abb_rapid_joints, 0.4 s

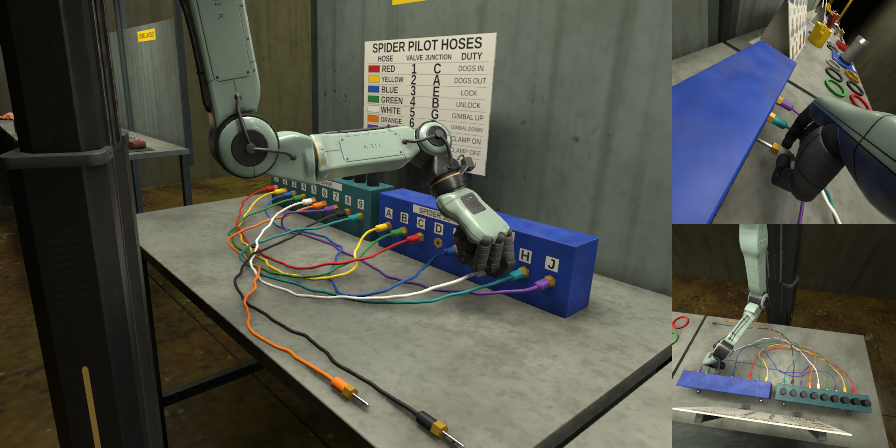R joints -7 1 92 -32 -80 81, 549 -42 53, 10 9 -99, 35 -94 -5, 3, tips 22 40 129, 24 69 131, 8 54 76, -14 52 67. Torso joints 813. Base. Camera 69 -822 415, 24 93 -29, 97 -25 0
MoveAbsJ [-6.9,1.2,92.1,-32.4,-79.6,81.2], vmax, fine, tool0;
g_MoveTo 2.7;
Set_thumb [21.9,40.0,128.8];
Set_index [24.2,69.5,131.1];
Set_middle [8.2,54.1,76.3];
Set_ring [-13.5,51.7,67.5];
Set_torso [813.3];
Set_base [0.0,0.0,0.0];

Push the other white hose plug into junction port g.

MoveAbsJ [-7.2,1.9,91.4,-32.4,-79.7,81.3], vmax, fine, tool0;
g_MoveTo 0.0;
Set_thumb [22.5,50.0,123.9];
Set_index [26.0,58.5,125.2];
Set_middle [8.1,54.1,77.1];
Set_ring [-13.5,51.8,68.3];
